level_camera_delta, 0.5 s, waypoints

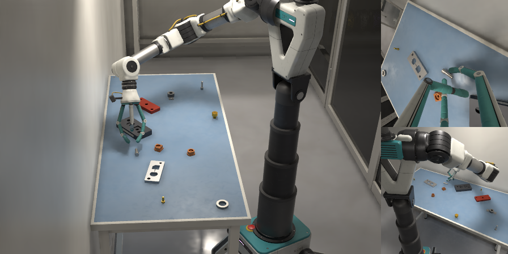R -213 1203 1874, 8 87 -49, -14 50 85, 49, tips 0 53 154, 17 9 200, -17 10 200. Base. Camera 2113, 1 52 85, 100 -1 0

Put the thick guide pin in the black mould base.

R514538491499499500501t500500500i500499500m500500500 B500500500
